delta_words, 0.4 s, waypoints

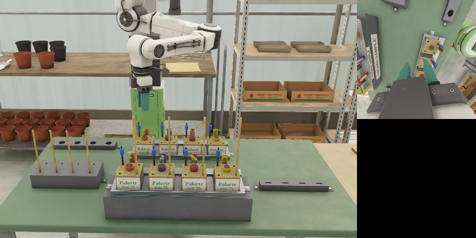R -132 486 1200, 0 100 0, -36 0 93, 36. Base. Camera 738, 0 41 91, 100 0 0

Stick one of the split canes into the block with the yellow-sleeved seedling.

R left 71 up 18 near 61 ccw 25 B500500500
